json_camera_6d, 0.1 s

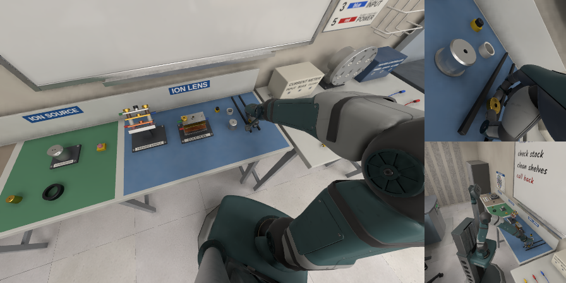R 190 -98 696, 20 44 88, -30 -82 48, 10, tips 18 29 107, 19 63 108, 6 44 67. Base. Head 23 58. Camera 547, 0 -53 -85
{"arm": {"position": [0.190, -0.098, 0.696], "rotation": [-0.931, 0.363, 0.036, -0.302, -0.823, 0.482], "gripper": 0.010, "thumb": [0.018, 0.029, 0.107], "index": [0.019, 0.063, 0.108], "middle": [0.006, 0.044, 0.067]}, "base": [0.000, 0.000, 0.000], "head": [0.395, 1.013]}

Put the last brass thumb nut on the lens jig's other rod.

{"arm": {"position": [0.172, -0.109, 0.673], "rotation": [-0.920, 0.390, 0.019, -0.335, -0.813, 0.476], "gripper": 0.000, "thumb": [0.019, 0.042, 0.100], "index": [0.021, 0.048, 0.100], "middle": [0.006, 0.044, 0.065]}, "base": [0.000, 0.000, 0.000], "head": [0.394, 1.013]}
